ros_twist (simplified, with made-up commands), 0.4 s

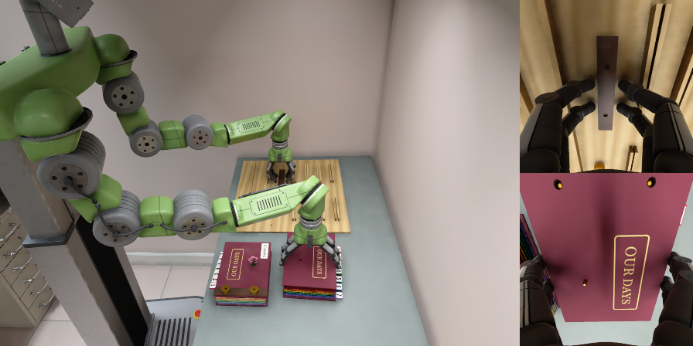R 592 -110 54, -1 -1 -100, 98 -18 -1, 126, tips 18 -81 142, 18 82 142, -18 82 142, -18 -81 142. L 553 360 25, 0 0 -100, 99 -16 0, 29, tips 18 23 147, 18 -23 147, -18 -23 147, -18 23 147. Base. Camera 465 -847 904, 0 82 -57, 100 -5 -7

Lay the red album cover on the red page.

right_twist: {linear: {x: 0.000, y: -0.001, z: -0.029}, angular: {x: 0.00, y: 0.00, z: 0.00}}
right_gripper: {position: 0.126}
right_thumb: {thumb_x: 0.000, thumb_y: 0.000, thumb_z: 0.000}
right_index: {index_x: 0.000, index_y: 0.000, index_z: 0.000}
right_middle: {middle_x: 0.000, middle_y: 0.000, middle_z: 0.000}
right_ring: {ring_x: 0.000, ring_y: 0.000, ring_z: 0.000}
left_twist: {linear: {x: -0.001, y: 0.000, z: -0.002}, angular: {x: 0.00, y: 0.00, z: 0.00}}
left_gripper: {position: 0.029}
left_thumb: {thumb_x: 0.000, thumb_y: 0.000, thumb_z: 0.000}
left_index: {index_x: 0.000, index_y: 0.000, index_z: 0.000}
left_middle: {middle_x: 0.000, middle_y: 0.000, middle_z: 0.000}
left_ring: {ring_x: 0.000, ring_y: 0.000, ring_z: 0.000}
cmd_vel: {linear: {x: 0.000, y: 0.000}, angular: {z: 0.000}}
